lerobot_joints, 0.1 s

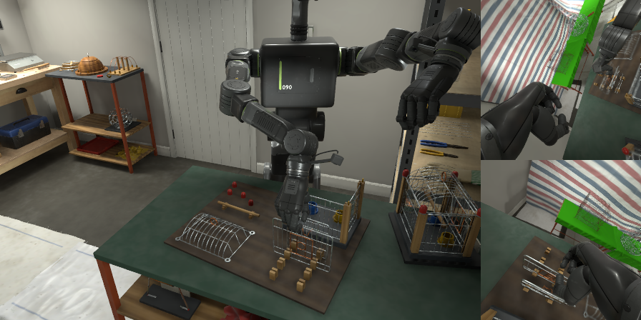R joints 85 1 -98 46 -114 66 -97, 643 -2 142, -8 19 -98, 88 -44 -16, 4, tips 17 33 107, 18 61 108, 6 43 74, -10 40 66, -21 39 59. L joints 107 10 -60 7 87 -85 -61, 671 233 431, 13 8 -99, -54 84 0, 5, tips 17 -33 106, 18 -61 108, 7 -44 74, -10 -41 66, -22 -39 60. Torso joints 388. Base. Camera 1421 -65 757, -88 -11 -47, -10 99 -4
{"right_j1.pos": 84.8, "right_j2.pos": 1.3, "right_j3.pos": -98.5, "right_j4.pos": 46.4, "right_j5.pos": -114.5, "right_j6.pos": 66.4, "right_j7.pos": -97.0, "right_grip.pos": 5, "right_thumb_x.pos": 17.2, "right_thumb_y.pos": 32.7, "right_thumb_z.pos": 106.7, "right_index_x.pos": 18.2, "right_index_y.pos": 60.7, "right_index_z.pos": 107.6, "right_middle_x.pos": 6.3, "right_middle_y.pos": 43.4, "right_middle_z.pos": 74.1, "right_ring_x.pos": -10.1, "right_ring_y.pos": 40.4, "right_ring_z.pos": 66.2, "right_little_x.pos": -21.2, "right_little_y.pos": 39.1, "right_little_z.pos": 59.5, "left_j1.pos": 106.6, "left_j2.pos": 10.4, "left_j3.pos": -60.1, "left_j4.pos": 7.3, "left_j5.pos": 87.2, "left_j6.pos": -84.5, "left_j7.pos": -60.8, "left_grip.pos": 5, "left_thumb_x.pos": 17.3, "left_thumb_y.pos": -32.5, "left_thumb_z.pos": 106.5, "left_index_x.pos": 18.2, "left_index_y.pos": -61.1, "left_index_z.pos": 108.3, "left_middle_x.pos": 6.7, "left_middle_y.pos": -43.6, "left_middle_z.pos": 74.3, "left_ring_x.pos": -10.2, "left_ring_y.pos": -40.5, "left_ring_z.pos": 66.0, "left_little_x.pos": -21.7, "left_little_y.pos": -38.8, "left_little_z.pos": 59.8, "t1.pos": 387.8, "forward.pos": 0.0, "left.pos": 0.0, "turn_left.pos": 0.0}

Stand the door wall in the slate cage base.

{"right_j1.pos": 83.7, "right_j2.pos": 1.0, "right_j3.pos": -98.8, "right_j4.pos": 45.5, "right_j5.pos": -114.9, "right_j6.pos": 65.4, "right_j7.pos": -96.9, "right_grip.pos": 4, "right_thumb_x.pos": 17.3, "right_thumb_y.pos": 33.4, "right_thumb_z.pos": 106.2, "right_index_x.pos": 18.1, "right_index_y.pos": 60.7, "right_index_z.pos": 107.6, "right_middle_x.pos": 6.6, "right_middle_y.pos": 43.2, "right_middle_z.pos": 74.1, "right_ring_x.pos": -10.2, "right_ring_y.pos": 40.5, "right_ring_z.pos": 66.4, "right_little_x.pos": -20.9, "right_little_y.pos": 39.1, "right_little_z.pos": 59.4, "left_j1.pos": 106.6, "left_j2.pos": 10.4, "left_j3.pos": -60.1, "left_j4.pos": 7.3, "left_j5.pos": 87.2, "left_j6.pos": -84.5, "left_j7.pos": -60.8, "left_grip.pos": 6, "left_thumb_x.pos": 17.2, "left_thumb_y.pos": -32.6, "left_thumb_z.pos": 106.5, "left_index_x.pos": 18.1, "left_index_y.pos": -61.1, "left_index_z.pos": 108.2, "left_middle_x.pos": 6.6, "left_middle_y.pos": -43.7, "left_middle_z.pos": 73.6, "left_ring_x.pos": -10.3, "left_ring_y.pos": -40.2, "left_ring_z.pos": 65.4, "left_little_x.pos": -21.4, "left_little_y.pos": -38.8, "left_little_z.pos": 59.9, "t1.pos": 387.8, "forward.pos": 0.0, "left.pos": 0.0, "turn_left.pos": 0.0}
